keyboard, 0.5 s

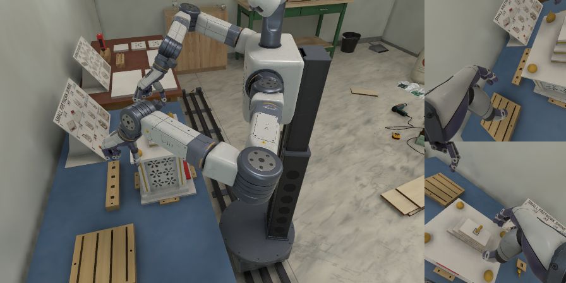R -238 541 898, 6 99 -12, -94 2 -34, 70, tips 15 4 124, 24 90 125, 6 89 125, -10 40 62, -21 39 58. L -278 567 622, -1 100 0, 91 0 -42, 67, tips 15 -6 124, 24 -88 126, 6 -88 125, -10 -40 66, -21 -39 60. Base. Camera 895, -1 63 78, 100 1 0

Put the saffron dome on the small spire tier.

R> a5 f47 w101 i1 q9 j1 z2 ring 0 0 3 little 0 0 1
